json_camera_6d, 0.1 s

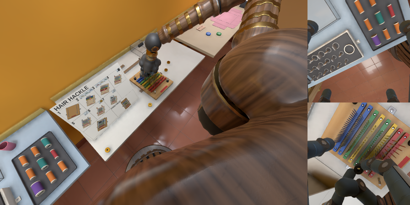R -37 -203 820, -12 29 95, 61 77 -16, 29, tips 0 -75 179, 16 4 180, 0 -26 114, -19 -4 180. L -726 294 328, 0 48 88, 44 -79 43, 195, tips 0 110 179, 110 0 179, 0 -110 179, -110 0 179. Base. Camera 766, 0 -48 -88
{"right": {"position": [-0.037, -0.203, 0.820], "rotation": [0.779, -0.565, 0.270, 0.615, 0.774, -0.155], "gripper": 0.029, "thumb": [0.000, -0.075, 0.179], "index": [0.016, 0.004, 0.180], "middle": [0.000, -0.026, 0.114], "ring": [-0.019, -0.004, 0.180]}, "left": {"position": [-0.726, 0.294, 0.328], "rotation": [-0.899, -0.383, 0.210, 0.437, -0.789, 0.431], "gripper": 0.195, "thumb": [0.000, 0.110, 0.179], "index": [0.110, 0.000, 0.179], "middle": [0.000, -0.110, 0.179], "ring": [-0.110, 0.000, 0.179]}, "base": [0.000, 0.000, 0.000]}

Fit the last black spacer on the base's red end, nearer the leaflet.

{"right": {"position": [-0.012, -0.164, 0.802], "rotation": [0.721, -0.625, 0.301, 0.681, 0.719, -0.139], "gripper": 0.030, "thumb": [0.000, -0.075, 0.179], "index": [0.010, 0.003, 0.177], "middle": [0.000, -0.026, 0.113], "ring": [-0.013, -0.003, 0.177]}, "left": {"position": [-0.727, 0.294, 0.328], "rotation": [-0.899, -0.384, 0.210, 0.437, -0.789, 0.432], "gripper": 0.195, "thumb": [0.000, 0.110, 0.179], "index": [0.110, 0.000, 0.179], "middle": [0.000, -0.110, 0.179], "ring": [-0.110, 0.000, 0.179]}, "base": [0.000, 0.000, 0.000]}
